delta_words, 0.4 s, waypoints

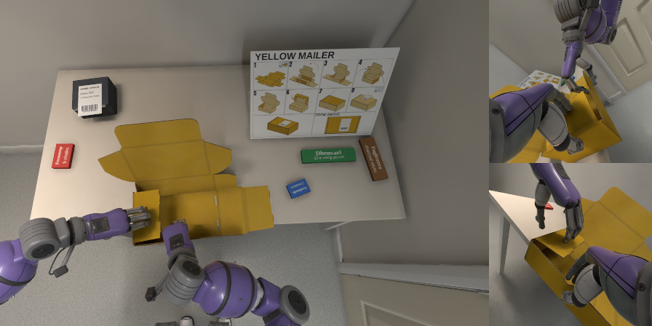R -173 843 51, -1 100 1, -38 -2 93, 23, tips 15 28 124, 21 65 126, 4 66 125, -13 66 121. L -295 815 94, 21 96 20, -94 26 -23, 61, tips 15 -9 124, 21 -85 126, 4 -85 125, -12 -85 122. Base. Camera 1721, 1 95 32, 100 -1 0

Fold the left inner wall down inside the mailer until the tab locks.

R right 40 up 30 away 20 tipaway 4 ccw 6 tipright 4 open 9t500495500i500505500m500504501r500504500 L down 2 tipaway 0t500500500i500502499m500500500r500500500 B500500500
